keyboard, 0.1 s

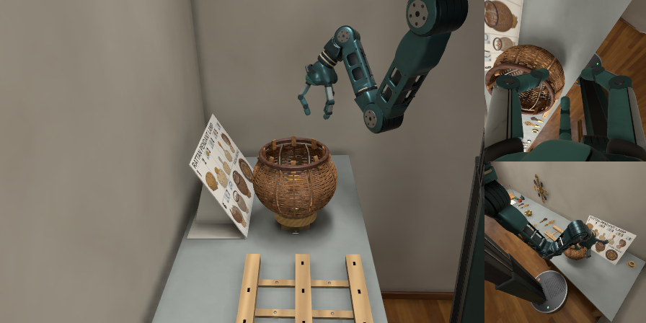R 213 531 1412, -5 100 -6, 98 4 -18, 61, tips 0 -38 152, 33 19 152, -34 20 153. Base. Camera 855, -3 44 90, 100 7 0

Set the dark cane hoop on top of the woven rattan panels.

> d5 r2 w6 e1 x1
